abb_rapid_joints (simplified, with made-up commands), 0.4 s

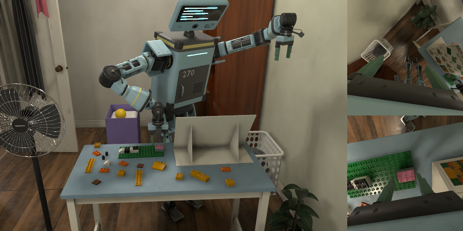R joints 69 85 -105 129 53 -57 88, 223 -391 55, 1 0 -100, 53 85 0, 56. L joints 122 35 -81 68 98 -115 36, 531 281 512, 0 0 -100, 0 -100 0, 110. Torso joints 500. Base. Camera 1421 -1270 828, -71 59 -38, 64 77 0
T_ROB_R: MoveAbsJ [69.1,85.5,-105.3,129.3,52.7,-56.6,87.8], v10, fine, tool0;
T_ROB_R: g_MoveTo 56.0;
T_ROB_L: MoveAbsJ [121.9,35.3,-80.9,68.1,98.5,-115.0,36.0], v10, fine, tool0;
T_ROB_L: g_MoveTo 110.0;
Set_torso [500.3];
Set_base [0.0,0.0,0.0];

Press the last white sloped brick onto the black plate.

T_ROB_R: MoveAbsJ [68.5,98.7,-101.9,124.9,64.9,-51.4,43.1], v300, fine, tool0;
T_ROB_R: g_MoveTo 52.0;
T_ROB_L: MoveAbsJ [121.9,35.3,-80.9,68.0,98.4,-115.0,35.9], v10, fine, tool0;
Set_base [-0.1,0.1,0.0];
